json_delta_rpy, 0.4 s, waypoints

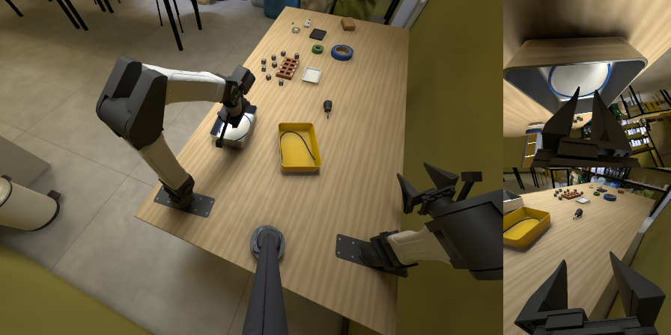R 291 -353 134, 83 44 -34, 54 -79 30, 75. L 378 244 50, 48 16 -86, 13 96 25, 26. Camera -96 19 628, 47 14 -87, 28 -96 0

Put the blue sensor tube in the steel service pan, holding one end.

{"right": {"position": {"x": 0.0, "y": 0.1, "z": 0.0}}, "left": {"position": {"x": -29.5, "y": -2.0, "z": 71.1}, "rotation": {"roll": 0.2, "pitch": -7.3, "yaw": -1.6}, "grip": 0.66}}
